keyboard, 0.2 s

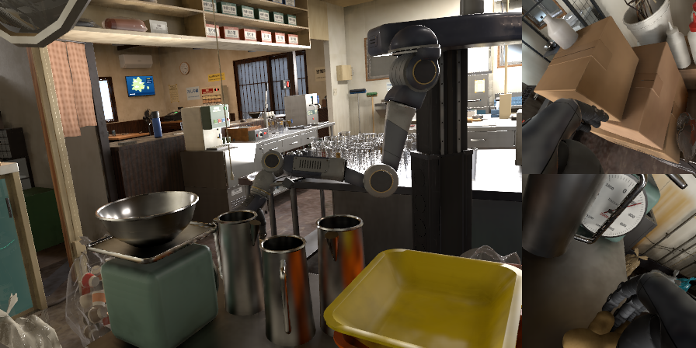R -67 409 1086, 0 100 0, -82 0 -57, 40, tips 15 10 124, 21 74 125, 3 58 127, -13 80 121, -28 60 109. L 613 16 744, 0 100 0, -18 0 98, 96, tips 15 12 123, 21 -106 124, 4 -106 125, -13 -107 122, -28 -104 102. Camera 482, -2 19 98, 100 9 0

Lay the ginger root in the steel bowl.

R> x15
